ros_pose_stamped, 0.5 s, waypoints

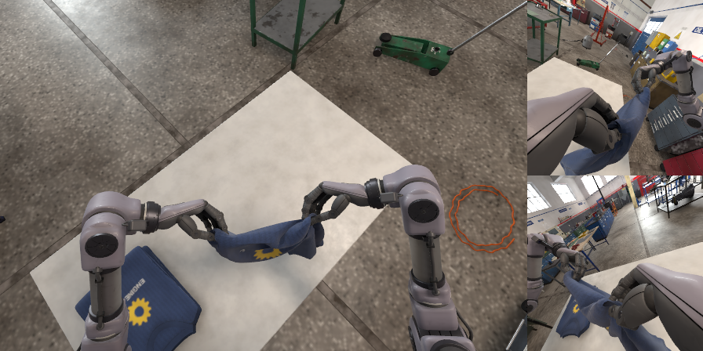R 322 -118 393, -60 63 -50, 79 57 -22, 1, tips 14 44 122, 21 59 125, 5 60 125, -11 52 121, -30 55 109. L 291 95 394, -59 -63 -49, -79 57 22, 0, tips 14 -44 122, 22 -60 126, 5 -59 126, -11 -54 123, -29 -52 109. Base. Camera 217 -3 956, 36 -2 -93, -4 -100 0
right_pose: {position: {x: 0.3222, y: -0.1184, z: 0.3926}, orientation: {x: -0.441, y: -0.745, z: -0.136, w: 0.481}}
right_gripper: {position: 0.0008}
right_thumb: {thumb_x: 0.0136, thumb_y: 0.0435, thumb_z: 0.1220}
right_index: {index_x: 0.0215, index_y: 0.0586, index_z: 0.1245}
right_middle: {middle_x: 0.0050, middle_y: 0.0600, middle_z: 0.1253}
right_ring: {ring_x: -0.0112, ring_y: 0.0521, ring_z: 0.1210}
right_little: {little_x: -0.0297, little_y: 0.0551, little_z: 0.1093}
left_pose: {position: {x: 0.2915, y: 0.0947, z: 0.3941}, orientation: {x: 0.442, y: -0.743, z: 0.139, w: 0.483}}
left_gripper: {position: 0.0002}
left_thumb: {thumb_x: 0.0143, thumb_y: -0.0440, thumb_z: 0.1220}
left_index: {index_x: 0.0215, index_y: -0.0597, index_z: 0.1260}
left_middle: {middle_x: 0.0050, middle_y: -0.0587, middle_z: 0.1257}
left_ring: {ring_x: -0.0113, ring_y: -0.0538, ring_z: 0.1227}
left_little: {little_x: -0.0292, little_y: -0.0523, little_z: 0.1088}
base: {forward: 0.0000, left: 0.0000, turn_left: 0.000}

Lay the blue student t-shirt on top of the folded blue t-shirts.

right_pose: {position: {x: 0.3212, y: -0.1173, z: 0.3915}, orientation: {x: -0.445, y: -0.743, z: -0.137, w: 0.481}}
right_gripper: {position: 0.0000}
right_thumb: {thumb_x: 0.0206, thumb_y: 0.0769, thumb_z: 0.1018}
right_index: {index_x: 0.0196, index_y: 0.0384, index_z: 0.1156}
right_middle: {middle_x: 0.0050, middle_y: 0.0475, middle_z: 0.1196}
right_ring: {ring_x: -0.0106, ring_y: 0.0479, ring_z: 0.1191}
right_little: {little_x: -0.0301, little_y: 0.0558, little_z: 0.1093}
left_pose: {position: {x: 0.2900, y: 0.0963, z: 0.3939}, orientation: {x: 0.441, y: -0.744, z: 0.135, w: 0.484}}
left_gripper: {position: 0.0000}
left_thumb: {thumb_x: 0.0211, thumb_y: -0.0771, thumb_z: 0.1019}
left_index: {index_x: 0.0195, index_y: -0.0347, index_z: 0.1147}
left_middle: {middle_x: 0.0050, middle_y: -0.0450, middle_z: 0.1191}
left_ring: {ring_x: -0.0114, ring_y: -0.0504, ring_z: 0.1213}
left_little: {little_x: -0.0294, little_y: -0.0523, little_z: 0.1088}
base: {forward: -0.0841, left: 0.0403, turn_left: 0.208}
